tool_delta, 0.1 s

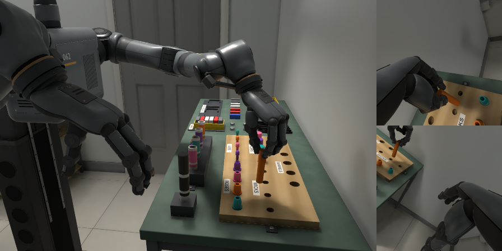R -123 200 362, 0 100 0, 99 0 -17, 96, tips 17 -13 122, 29 106 123, 6 107 125, -18 107 121. L 161 277 584, 1 100 -1, -64 1 77, 8, tips 17 -33 123, 25 -59 124, 6 -56 125, -13 -40 63. Base. Camera 412, -1 34 94, 100 3 0

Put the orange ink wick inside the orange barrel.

R501500500500500500500 L483548484499500508492t501488496i499507497m500507496r500500498
